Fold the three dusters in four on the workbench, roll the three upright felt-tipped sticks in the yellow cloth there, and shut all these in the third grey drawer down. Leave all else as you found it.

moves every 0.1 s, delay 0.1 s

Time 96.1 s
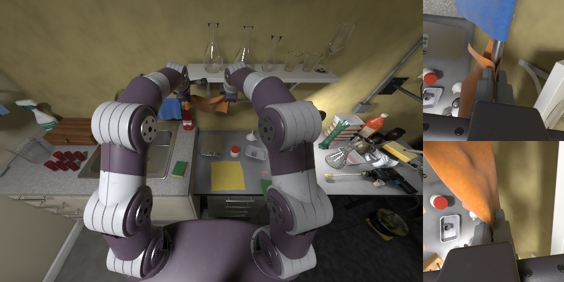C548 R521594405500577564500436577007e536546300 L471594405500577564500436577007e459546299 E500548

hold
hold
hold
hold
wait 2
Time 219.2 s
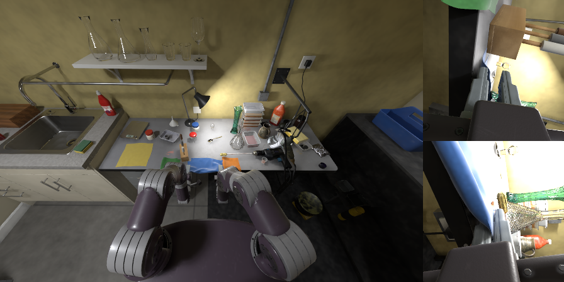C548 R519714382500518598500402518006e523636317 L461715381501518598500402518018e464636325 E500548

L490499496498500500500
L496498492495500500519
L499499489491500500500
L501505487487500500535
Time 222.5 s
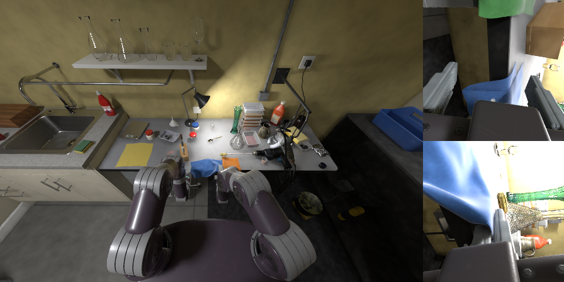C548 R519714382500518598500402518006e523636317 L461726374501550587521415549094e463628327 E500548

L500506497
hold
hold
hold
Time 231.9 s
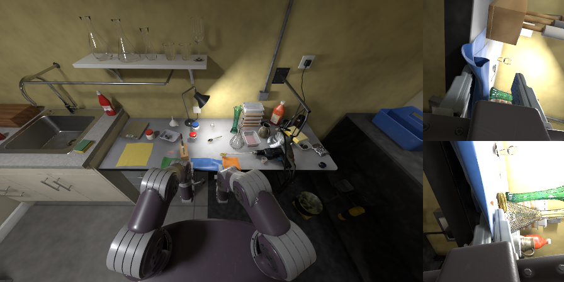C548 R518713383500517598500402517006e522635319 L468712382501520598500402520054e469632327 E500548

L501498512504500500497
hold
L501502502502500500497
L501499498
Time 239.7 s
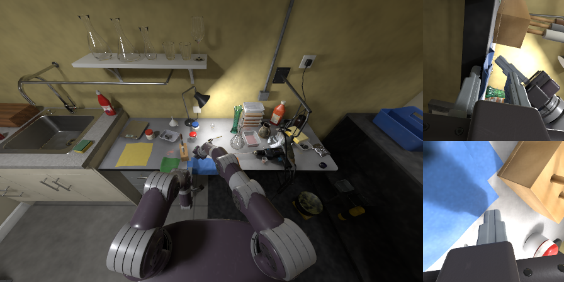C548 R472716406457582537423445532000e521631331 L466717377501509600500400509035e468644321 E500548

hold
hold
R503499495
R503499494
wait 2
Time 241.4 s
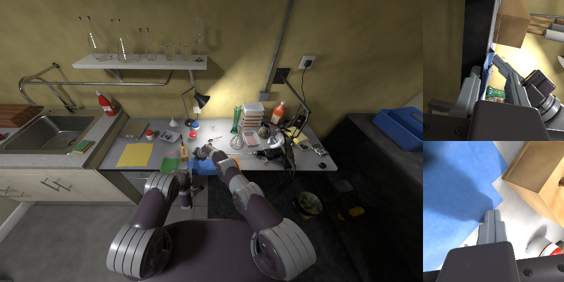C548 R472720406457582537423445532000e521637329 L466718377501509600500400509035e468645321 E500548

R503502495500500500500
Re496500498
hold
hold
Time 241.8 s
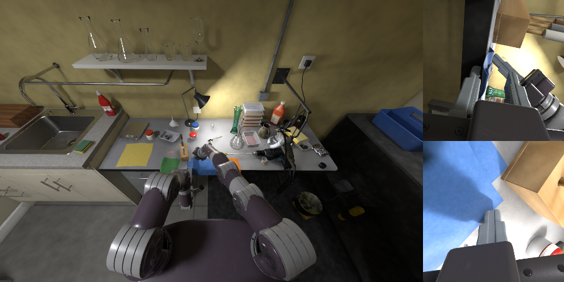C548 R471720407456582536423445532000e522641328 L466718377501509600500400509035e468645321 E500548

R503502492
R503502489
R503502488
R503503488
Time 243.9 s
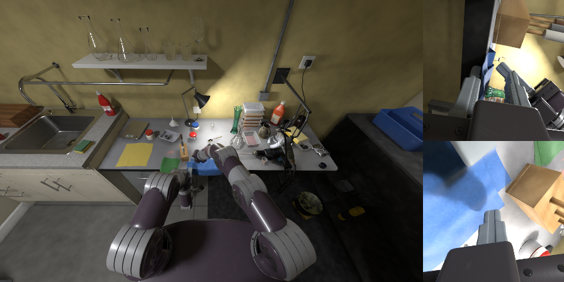C548 R472715398457582537418447522000e518618331 L466718377501509600500400509035e468645321 E500548

R508498483505491496500
R508501483
R509504485e496496498
R508506487500499500500e496499499
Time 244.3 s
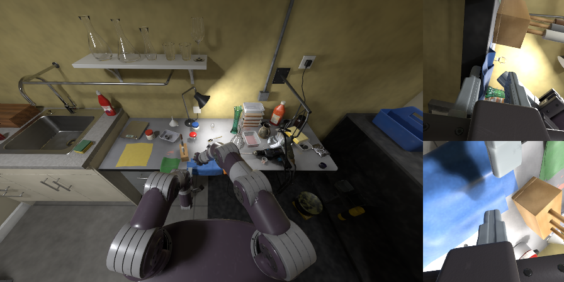C548 R474714392456582537414450508000e519613330 L466718377501509600500400509035e468645321 E500548

R507508488e496502499
R505510491
R503511493
R500508494
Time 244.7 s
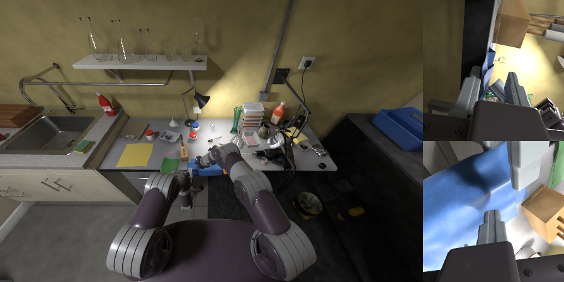C548 R477718388456582537414450508000e519614331 L466719377501509600500400509035e468646320 E500548

R499503494
R498501494
R498501494
R498501493
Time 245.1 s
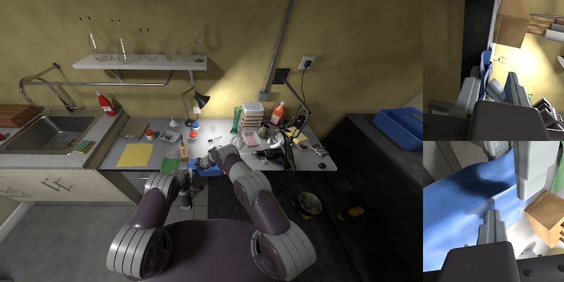C548 R476720387456582537414450508000e518615330 L466719377501509600500400509035e468646321 E500548

R497501493
R497501493
R497501493
R497501492
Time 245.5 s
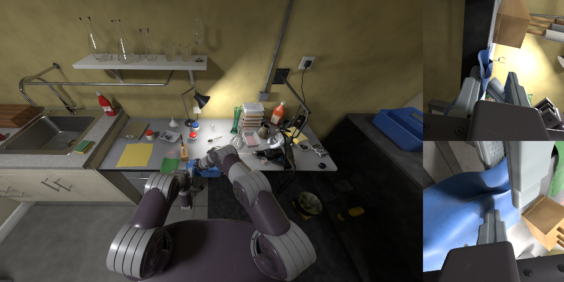C548 R474720385456582537414450508000e517615329 L466719377501509600500400509035e468646321 E500548

R498501492
R499502494
hold
hold
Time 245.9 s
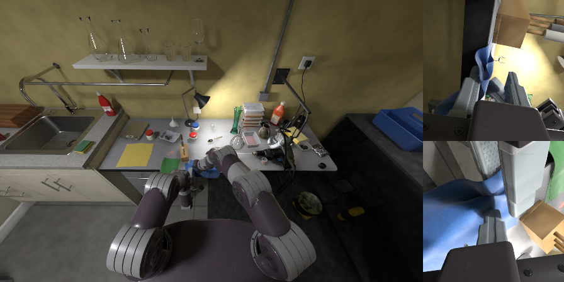C548 R473720383456582537414450508000e516614328 L466719377501509600500400509035e468646321 E500548

hold
hold
hold
hold
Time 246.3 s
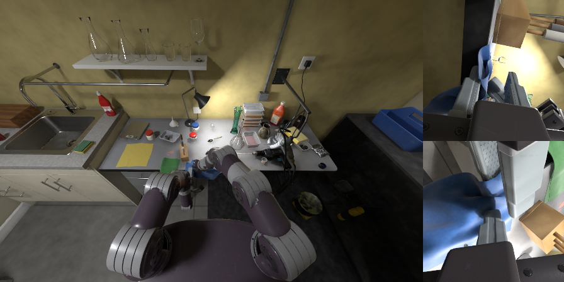C548 R472720383456582537414450508000e516614328 L466719377501509600500400509035e468646321 E500548

hold
hold
hold
hold
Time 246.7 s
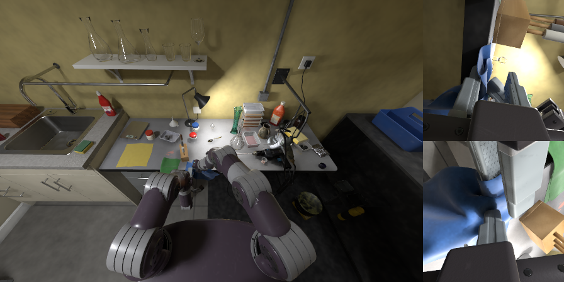C548 R472720383456582537414450508000e516614328 L466719377501509600500400509035e468646321 E500548

hold
L501500499500500500497
hold
L502501499500500500497
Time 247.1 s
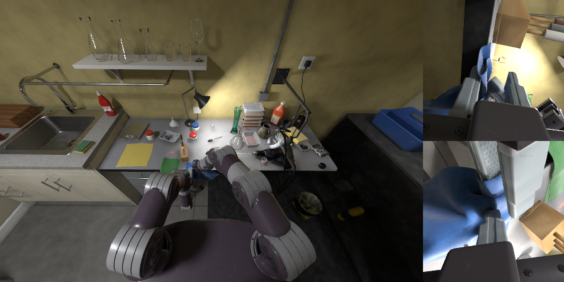C548 R472720383456582537414450508000e516614328 L466719377501509600500400509032e468645321 E500548

hold
L501500500500500500497
hold
L501500499500500500497
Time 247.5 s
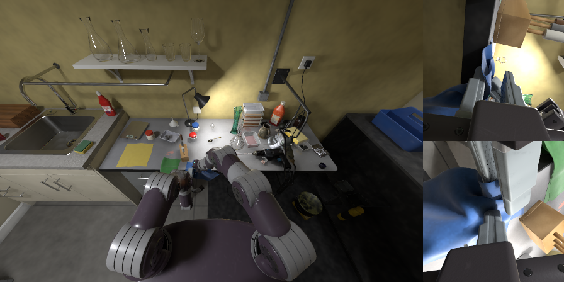C548 R472720383456582537414450508000e516614328 L466719377501509600500400509026e468645321 E500548

hold
L502501499500500500497
hold
L501500500500500500497
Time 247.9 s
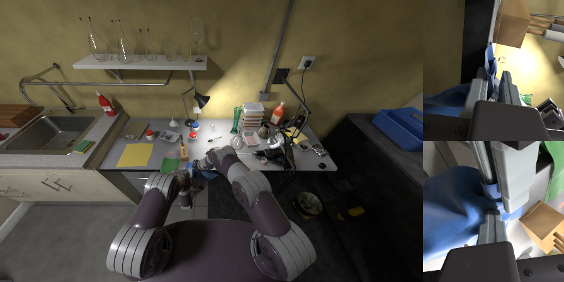C548 R472720383456582537414450508000e516614328 L466719377501509600500400509020e468645321 E500548

hold
L501500499500500501497
hold
L501501499500500500497
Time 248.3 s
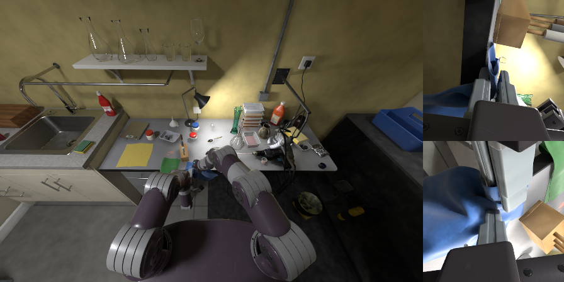C548 R472720383456582537414450508000e516614328 L466719377501509600500400509014e468645321 E500548

hold
L501500500501500500497
hold
L502500499500500500497
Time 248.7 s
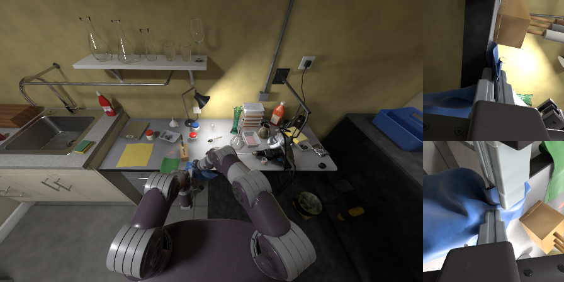C548 R472720383456582537414450508000e516614328 L466719377501509600500400509007e468646321 E500548

hold
hold
hold
hold
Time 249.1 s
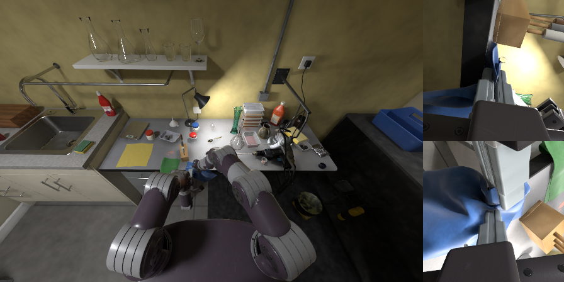C548 R472720383456582537414450508000e516614328 L466719377501509600500400509006e468645321 E500548

hold
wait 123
R505493499500500500514
R509485499500501500512
R512481500500504502500
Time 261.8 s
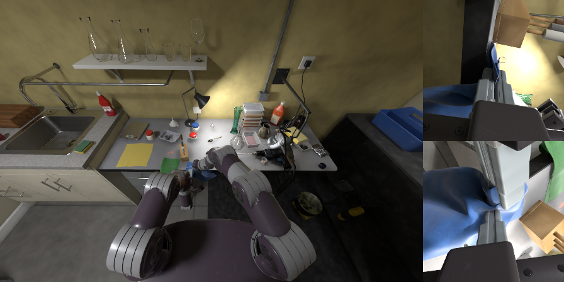C548 R473719383456582537414450508000e517613328 L466719377501509600500400509006e468645321 E500548

R514483499498507504504
R515486499497511507500
R516488499497514509505
R517489499497515510500
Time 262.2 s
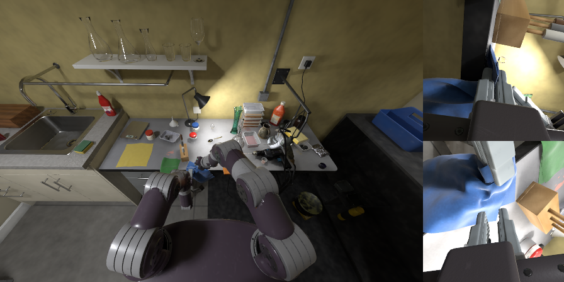C548 R478711384455580540418445518016e520605328 L466719377501509600500400509006e468645321 E500548

R516490498497515510504
R515492499497515509500
R514493499497515509504
R514494498496516509500
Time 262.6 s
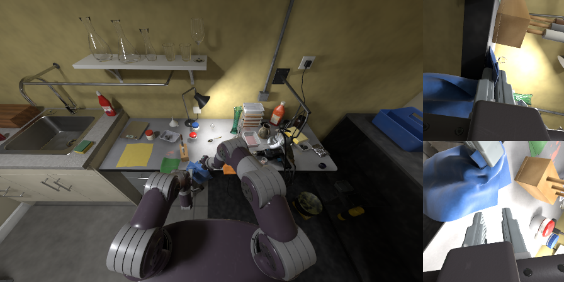C548 R485707383454575547434436538024e524601327 L466719377501509600500400509006e468645321 E500548

R515495498496516509504
R515496497497515510500
R514495498498515510504
R514496497497516509500
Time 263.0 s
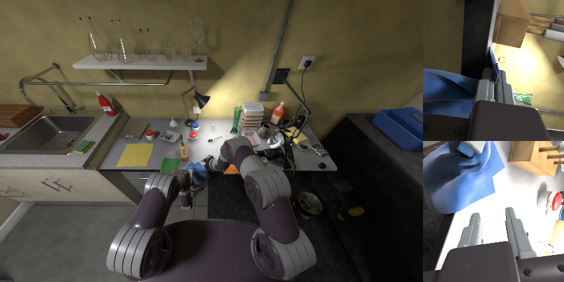C548 R491704383455571554455430555032e527599326 L466719377501509600500400509006e468645321 E500548

R514496498497516509504
R514497497497515509500
R514497498497515510500
R514497497496514511500
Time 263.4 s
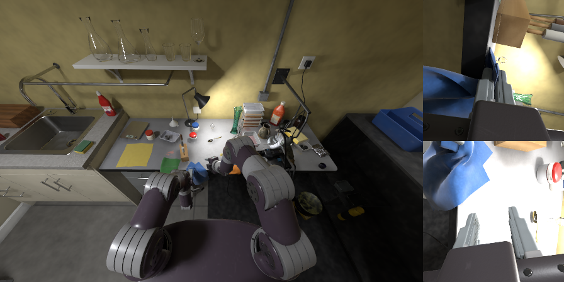C548 R497702382459568561480428566040e529597325 L466719377501509600500400509006e468645321 E500548

R514496497496512513503
R515496496496511513500
R515497496496511513500
R515497496496512514500
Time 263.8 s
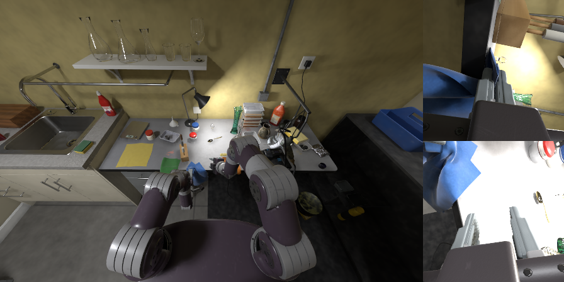C548 R502700381460564565507431572043e532596325 L466719377501509600500400509006e468645321 E500548

R516496496496512514504
R516497495496511513500
R516498495496511513500
R517498495496512514500
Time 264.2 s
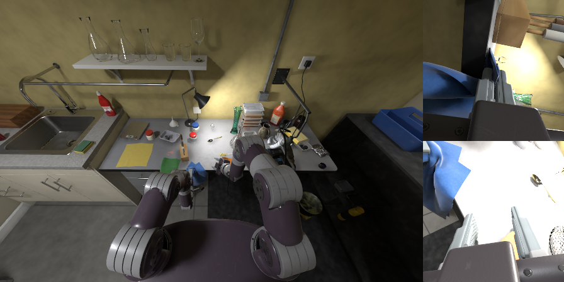C548 R509698379459560569533440572047e537596326 L466719377501509600500400509006e468645321 E500548

R515497495497511513500
R510498496498507508500
hold
hold
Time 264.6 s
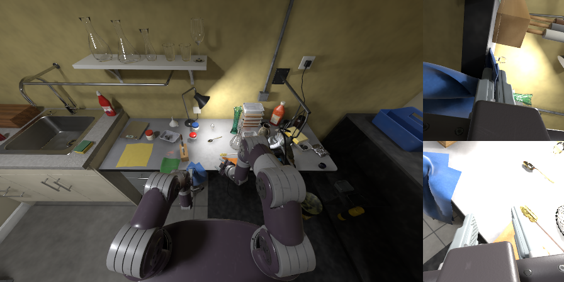C548 R514697377459556572554451569047e541597326 L466719377501509600500400509006e467645321 E500548

hold
hold
hold
R501501501
hold
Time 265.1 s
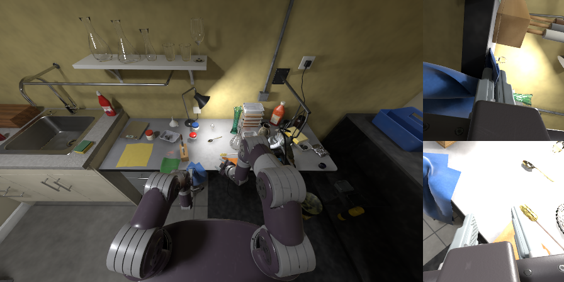C548 R514697377459556572554451568047e541597326 L466719377501509600500400509006e467645321 E500548

hold
hold
hold
hold
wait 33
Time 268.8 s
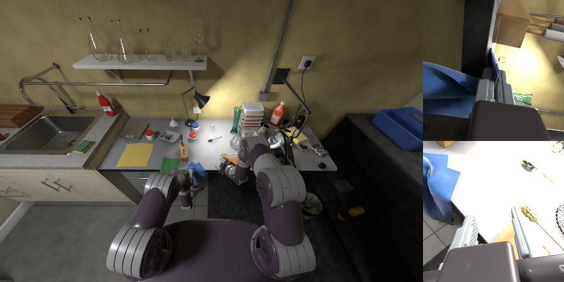C548 R514697377459556572554451568047e541597326 L466719377501509600500400509006e467645321 E500548

hold
hold
hold
hold
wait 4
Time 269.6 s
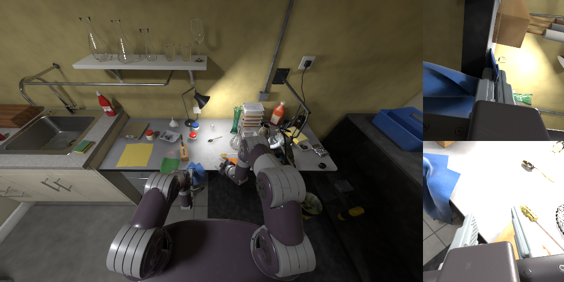C548 R514697377459556572554451568047e541597326 L466719377501509600500400509006e467645321 E500548

hold
hold
hold
hold
hold
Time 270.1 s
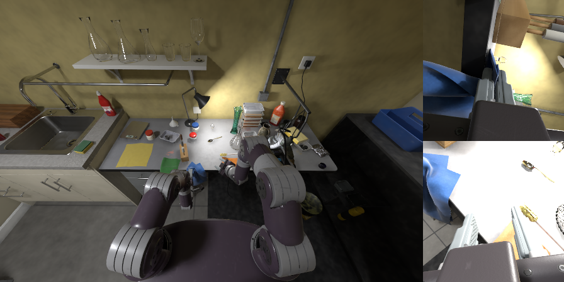C548 R514697377459556572554451568047e541597326 L466719377501509600500400509006e467645321 E500548

hold
hold
hold
hold
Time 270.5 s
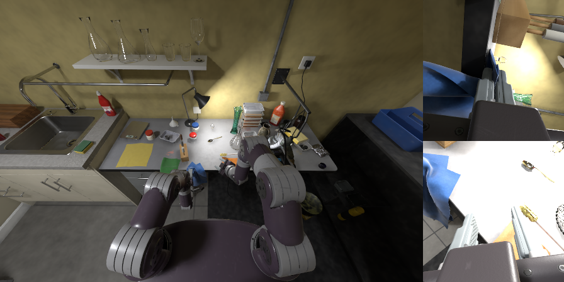C548 R514697377459556572554451568047e541597326 L466719377501509600500400509006e467645321 E500548

hold
hold
hold
hold
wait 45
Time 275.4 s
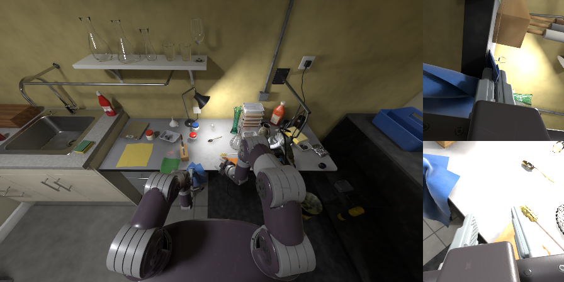C548 R514697377459556572554451568047e541597326 L466719377501509600500400509006e467645321 E500548

hold
hold
hold
hold
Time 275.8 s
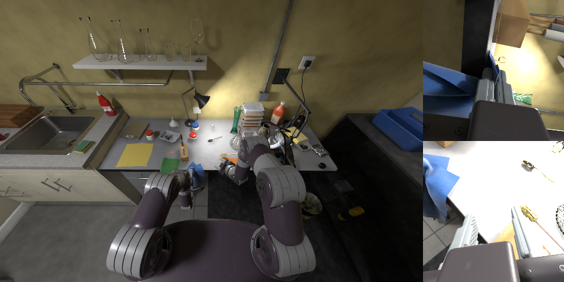C548 R514697377459556572554451568047e541597326 L466719377501509600500400509006e467645321 E500548

hold
hold
hold
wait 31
R504500498499502502503 L503497500500500503500
